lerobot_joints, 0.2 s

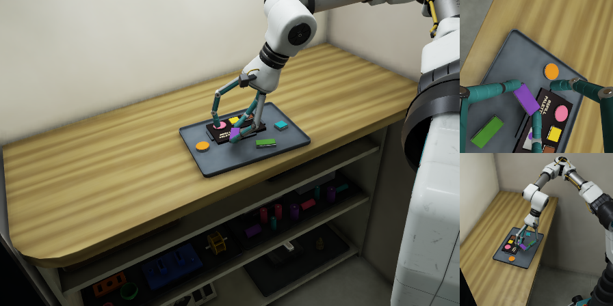R joints -34 104 41 126 -92 59 -94, 490 -251 66, 47 19 -86, 73 -64 26, 52, tips 0 -33 200, 26 15 198, -29 17 200. Torso joints 331. Base. Camera 80 389 577, 43 -66 -61, -87 -49 -8
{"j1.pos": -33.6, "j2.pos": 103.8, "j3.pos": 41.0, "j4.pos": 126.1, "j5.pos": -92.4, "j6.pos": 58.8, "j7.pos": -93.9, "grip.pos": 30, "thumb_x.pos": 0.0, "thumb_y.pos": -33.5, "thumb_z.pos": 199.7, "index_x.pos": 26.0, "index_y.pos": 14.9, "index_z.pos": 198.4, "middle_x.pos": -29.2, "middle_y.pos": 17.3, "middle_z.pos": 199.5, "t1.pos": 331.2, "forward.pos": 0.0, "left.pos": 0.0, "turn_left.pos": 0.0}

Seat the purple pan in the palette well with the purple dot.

{"j1.pos": -32.1, "j2.pos": 104.9, "j3.pos": 42.1, "j4.pos": 128.8, "j5.pos": -98.9, "j6.pos": 63.5, "j7.pos": -76.8, "grip.pos": 21, "thumb_x.pos": 0.0, "thumb_y.pos": -30.1, "thumb_z.pos": 198.8, "index_x.pos": 25.8, "index_y.pos": 14.6, "index_z.pos": 198.3, "middle_x.pos": -26.0, "middle_y.pos": 13.1, "middle_z.pos": 198.6, "t1.pos": 330.8, "forward.pos": 0.0, "left.pos": -0.1, "turn_left.pos": 0.0}
